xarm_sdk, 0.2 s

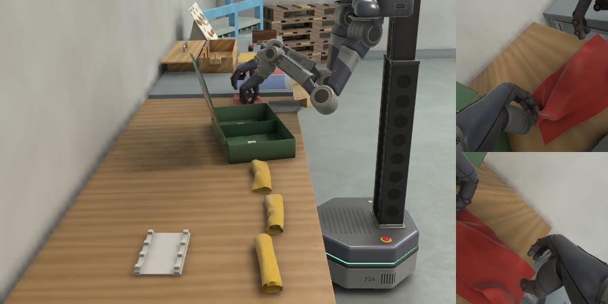R 565 -101 893, 23 6 -97, 93 27 24, 45, tips 15 17 125, 24 77 125, 6 77 125, -10 40 66, -22 39 60. L 524 106 876, -5 0 -100, -100 6 5, 0, tips 17 -45 122, 25 -56 125, 8 -52 125, -10 -43 56, -22 -42 51. Base. Camera 478 2236 1542, 6 -92 -38, -100 -5 -4
right.set_servo_cartesian([564.8, -101.0, 892.9, 166.2, 0.0, 105.9])
right.set_gripper_position(401)
right.move_thumb(14.9, 16.6, 124.5)
right.move_index(24.0, 77.1, 125.2)
right.move_middle(6.3, 76.7, 125.5)
right.move_ring(-9.7, 40.2, 65.9)
right.move_little(-21.6, 39.2, 59.5)
left.set_servo_cartesian([523.5, 105.8, 876.2, 177.0, 0.1, -93.3])
left.set_gripper_position(0)
left.move_thumb(17.0, -45.1, 121.7)
left.move_index(25.1, -55.8, 124.9)
left.move_middle(7.5, -52.4, 124.6)
left.move_ring(-10.2, -43.3, 55.7)
left.move_little(-21.9, -41.8, 51.0)
base.move(0.0, 0.0, 0.0)

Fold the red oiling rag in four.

right.set_servo_cartesian([564.9, -101.0, 892.9, 166.2, 0.0, 105.9])
right.set_gripper_position(399)
right.move_thumb(15.1, 16.7, 124.5)
right.move_index(24.0, 77.2, 125.2)
right.move_middle(6.4, 76.5, 125.7)
right.move_little(-21.5, 39.4, 59.6)
left.set_servo_cartesian([522.0, 105.1, 876.5, 177.0, 0.1, -93.2])
left.move_thumb(19.2, -69.5, 108.9)
left.move_index(20.8, -40.4, 117.9)
left.move_middle(4.7, -37.9, 116.8)
left.move_ring(-10.2, -43.0, 55.6)
left.move_little(-21.5, -41.7, 51.2)
base.move(0.1, 0.0, 0.0)
